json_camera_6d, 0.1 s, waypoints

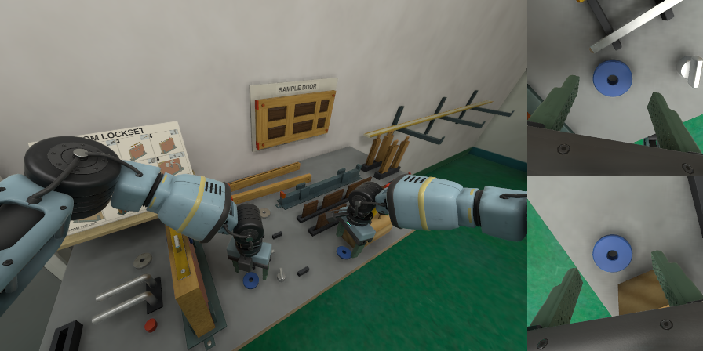R 282 230 639, -1 82 57, -25 -56 79, 74. L -37 283 559, 1 82 57, 97 14 -22, 74. Base. Head 2 35. Camera 1430, 0 -82 -57
{"right": {"position": [0.282, 0.230, 0.639], "rotation": [-0.969, 0.137, -0.206, -0.248, -0.555, 0.794], "gripper": 0.074}, "left": {"position": [-0.037, 0.283, 0.559], "rotation": [0.260, -0.549, 0.794, 0.966, 0.142, -0.218], "gripper": 0.074}, "base": [0.000, 0.000, 0.000], "head": [0.034, 0.603]}

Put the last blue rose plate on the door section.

{"right": {"position": [0.282, 0.233, 0.640], "rotation": [-0.969, 0.136, -0.206, -0.247, -0.555, 0.794], "gripper": 0.074}, "left": {"position": [-0.037, 0.286, 0.560], "rotation": [0.262, -0.551, 0.792, 0.965, 0.140, -0.222], "gripper": 0.074}, "base": [0.000, 0.000, 0.000], "head": [0.037, 0.590]}
